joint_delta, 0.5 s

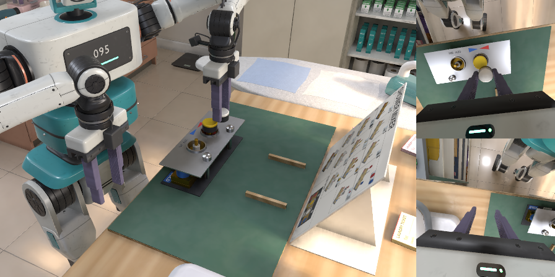R joints 101 52 -84 120 -76 100 -122, 374 -204 173, 0 -1 -100, -21 98 0, 56. L joints 120 55 -109 126 106 -86 79, 355 221 147, 0 2 -100, -21 98 1, 43. Torso joints 390. Base. Camera 944 -594 762, -50 65 -57, 79 62 0

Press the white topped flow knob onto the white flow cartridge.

R500500500500500500500500 L470318528475517569645490 B500500500
